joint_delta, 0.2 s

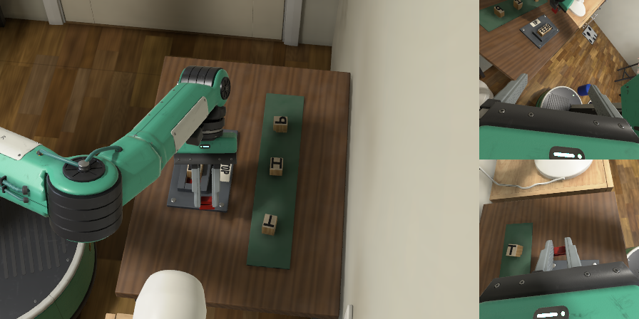R joints 104 46 -121 102 -101 105 157, 553 -400 80, -15 -64 -75, -97 24 -1, 21. L joints 59 32 -39 107 -75 88 -7, 524 55 241, -18 -75 -63, -92 -9 38, 110. Torso joints 581. Base. Camera 425 -1118 1340, 14 52 -84, 97 -25 1

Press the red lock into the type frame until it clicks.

R487458518494553516572479 L500500500501500500501500 B500500500
